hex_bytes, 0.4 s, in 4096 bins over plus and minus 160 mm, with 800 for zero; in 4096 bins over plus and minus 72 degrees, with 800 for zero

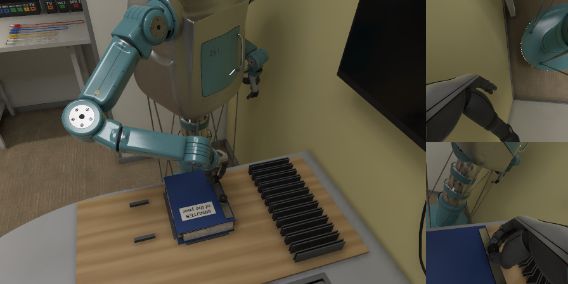R 19 751 691, -1 100 0, 61 1 79, 15, tips 10 32 123, 25 60 124, 7 64 125. L 151 806 1314, -53 59 61, -65 -75 15, 96, tips 15 12 123, 21 -106 124, 4 -106 125. Base. Camera 1592, 1 66 75, 100 -2 0

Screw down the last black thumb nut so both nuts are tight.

8078047F68007F98AEFEB8238038048008008008027F47F8800800800800800800000800800800800800800800800800800800800
